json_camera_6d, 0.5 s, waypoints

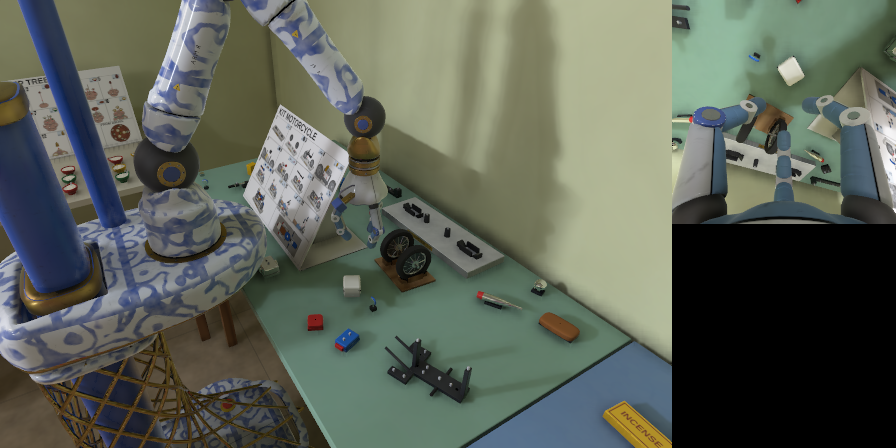R 57 21 934, 2 84 54, -45 -48 76, 47, tips 0 -32 146, 28 16 146, -27 16 146. Base. Camera 674, -3 -84 -54
{"arm": {"position": [0.057, 0.021, 0.934], "rotation": [-0.894, 0.261, -0.366, -0.448, -0.476, 0.757], "gripper": 0.047, "thumb": [0.000, -0.032, 0.146], "index": [0.028, 0.016, 0.146], "middle": [-0.027, 0.016, 0.146]}, "base": [0.000, 0.000, 0.000]}

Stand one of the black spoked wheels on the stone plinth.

{"arm": {"position": [0.135, -0.027, 1.027], "rotation": [-0.910, 0.244, -0.334, -0.413, -0.482, 0.772], "gripper": 0.048, "thumb": [0.000, -0.032, 0.146], "index": [0.028, 0.016, 0.146], "middle": [-0.027, 0.016, 0.146]}, "base": [0.000, 0.000, 0.000]}
